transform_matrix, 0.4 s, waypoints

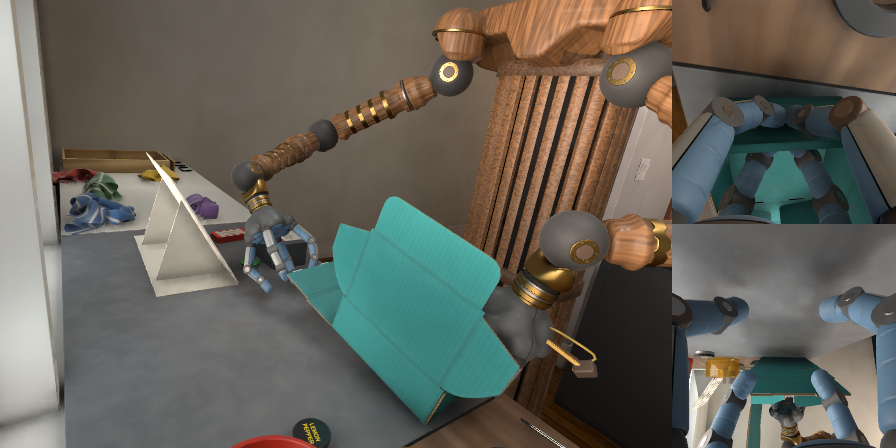R 638 -143 921, -14 68 -72, -80 36 49, 94, tips 0 -57 179, 57 0 179, 0 57 179, -57 0 179. L 545 304 918, 16 -27 -95, 54 83 -15, 9, tips 0 14 176, 13 3 175, -2 -14 176, -14 -3 177. Base. Camera 1061 598 1323, -57 -77 -29, -82 56 11
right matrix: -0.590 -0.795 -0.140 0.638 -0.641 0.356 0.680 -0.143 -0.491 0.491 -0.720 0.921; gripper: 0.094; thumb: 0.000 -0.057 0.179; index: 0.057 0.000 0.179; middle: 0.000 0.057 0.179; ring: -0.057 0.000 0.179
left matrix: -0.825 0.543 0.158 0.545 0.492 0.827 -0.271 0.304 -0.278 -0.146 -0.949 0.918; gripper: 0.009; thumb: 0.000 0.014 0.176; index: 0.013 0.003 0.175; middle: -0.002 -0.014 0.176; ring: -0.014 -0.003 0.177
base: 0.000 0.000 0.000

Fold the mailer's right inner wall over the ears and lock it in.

right matrix: -0.613 -0.782 -0.112 0.614 -0.617 0.386 0.686 -0.121 -0.494 0.489 -0.719 0.925
left matrix: -0.825 0.542 0.159 0.545 0.491 0.827 -0.273 0.304 -0.280 -0.148 -0.949 0.919; gripper: 0.000; thumb: -0.001 -0.008 0.160; index: -0.015 -0.012 0.154; middle: 0.006 0.019 0.151; ring: 0.020 0.013 0.149
